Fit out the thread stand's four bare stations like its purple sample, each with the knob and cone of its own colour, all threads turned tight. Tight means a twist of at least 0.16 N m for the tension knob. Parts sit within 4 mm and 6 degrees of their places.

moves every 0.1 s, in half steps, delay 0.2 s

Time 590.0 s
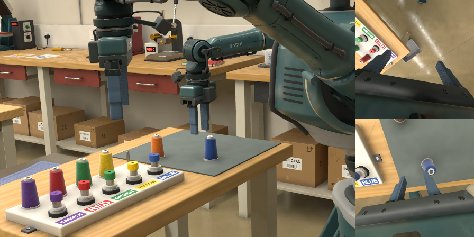C513 R512598640500600499553501585043e578539670 L471553502499600500501500400110e517499442

R516520516500480500500
R505514504500492500500
hold
hold
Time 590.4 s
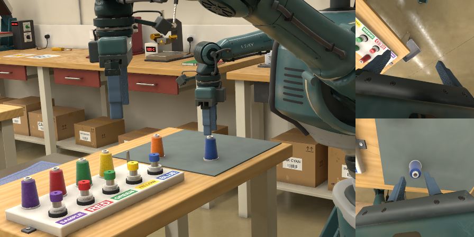C513 R518602646500600499532501595046e589537668 L471553502499600500501500400110e517499442

R500500500
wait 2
R498512501
R498526501
R498536501
R500536500
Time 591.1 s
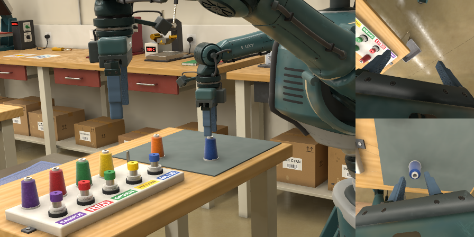C513 R518603646500600499532500595046e589537668 L471553502499600500501500400110e517499442

R500532500
R498522501
R500514500
hold
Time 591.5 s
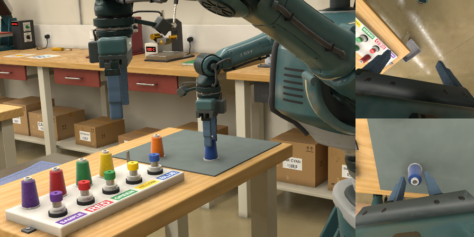C513 R518610646500600500532500595046e587537668 L471553502499600500501500400110e517499442

R500502500
hold
R500500500500500500492
hold
hold
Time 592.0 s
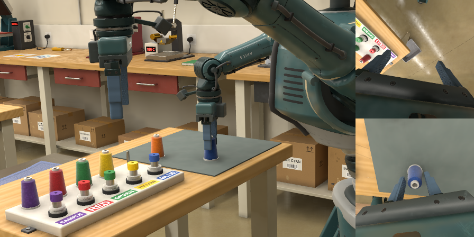C513 R518612646500600500532500595046e586537668 L471553502499600500501500400110e517499442

R500500500500500500492
hold
R500500500500500500492
hold
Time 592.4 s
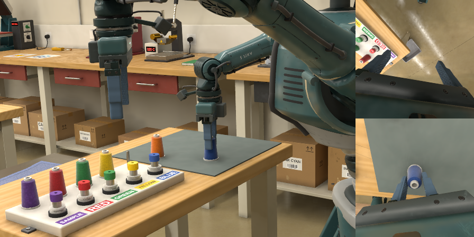C513 R518612646500600500532500595035e586537668 L471553502499600500501500400110e517499442

R500500500500500500492
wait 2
R500486500
R498468501500498500500
R495438499500490500500
R484418493500482500500
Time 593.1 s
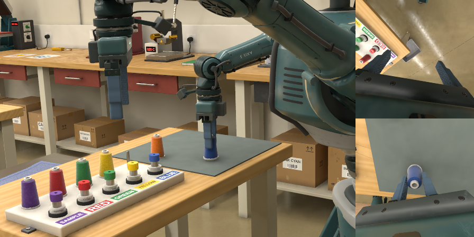C513 R518610646500600500532500595034e587537668 L471553502499600500501500400110e517499442

R464416482500470500500
R443430471502458499500
R422458463502452499500
R412482457500450500500
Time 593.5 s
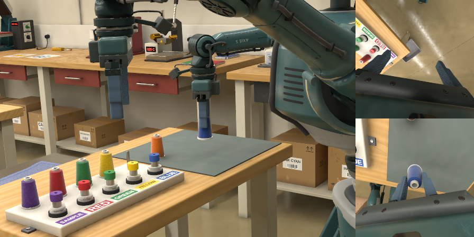C513 R513594644500600499516501599034e585537669 L471553502499600500501500400110e517499442

R406496456500448500500
R406500456500448500500
R408500455501450502500e395510481
R408500455499450503500e400502473
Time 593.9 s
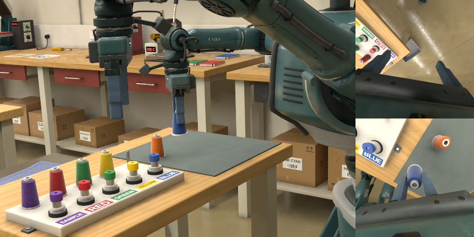C513 R494590635501600500479500598034e563541669 L471553502499600500501500400110e517499442

R406498456499448503500
R409500456500448500500
R418502460501450502500
R431504466501452502500
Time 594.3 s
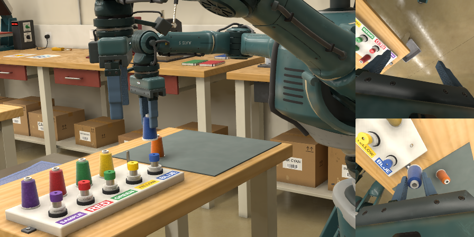C513 R475590626501600500445501583034e542542664 L471553502499600500501500400110e517499442

R455512480501464502500
R480518491500480500500
R495514499498492501500
hold
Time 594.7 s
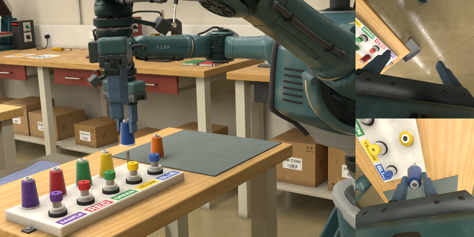C513 R463592620501600500423500563034e527544656 L471553502499600500501500400110e517499442

hold
hold
R502506499
R503512501
R501512502
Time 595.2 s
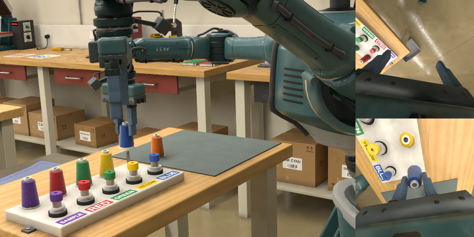C513 R462593620500600500421500562034e527544656 L471553502499600500501500400110e517499442

R500510500
R500514500
R502518499
R500526500
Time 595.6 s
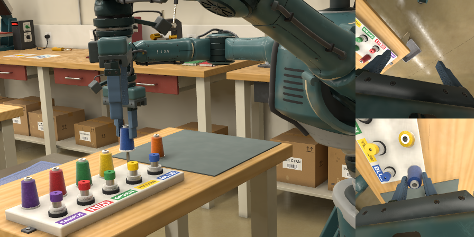C513 R462595620500600500422500562034e528545656 L471553502499600500501500400110e517499442

R500534500
R500536500
R500534500
R499524498
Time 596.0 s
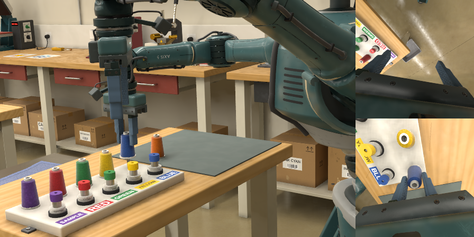C513 R462600620500600500422500562034e528547656 L471553502499600500501500400110e517499442

R500516500
R500510500
R500506500500500500510
hold
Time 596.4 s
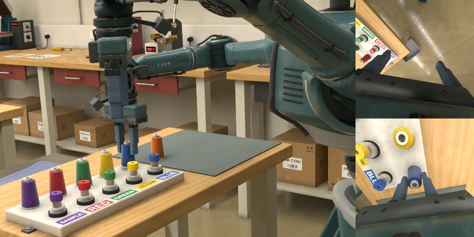C513 R462606620500600500422500562034e528549656 L471553502499600500501500400110e517499442

hold
hold
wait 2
R500482500
R500460500
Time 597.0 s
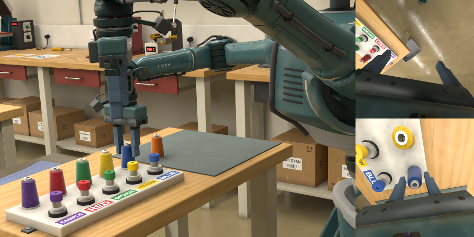C513 R462607620500600500422500562044e528549656 L471553502499600500501500400110e517499442

R507428496
R518408487
R531400474
R544412464500500500516
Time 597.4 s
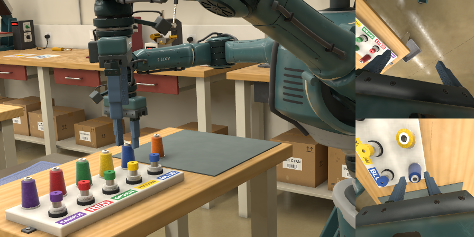C513 R463599619500600500422500562044e528547656 L471553502499600500501500400110e517499442

R542438468e506476506
R529466478e505484501
R514488489e499490498
R504498495
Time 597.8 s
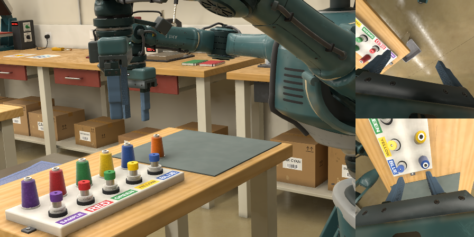C513 R471581613500600500421500562057e529541657 L471553502499600500501500400110e517499442

hold
hold
hold
hold
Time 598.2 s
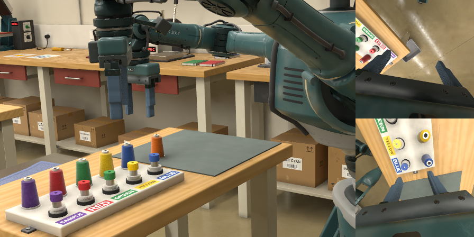C513 R472579612500600500422500562060e529540658 L471553502499600500501500400110e517499442

hold
hold
hold
hold
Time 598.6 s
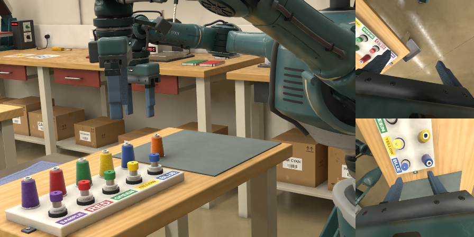C513 R472579612500600499421500562060e529540658 L471553502499600500501500400110e517499442

hold
hold
hold
hold
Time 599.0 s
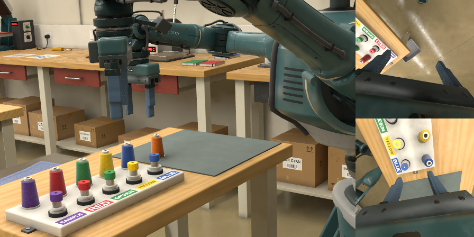C513 R472579612500600499421500562060e529540658 L471553502499600500501500400110e517499442

done
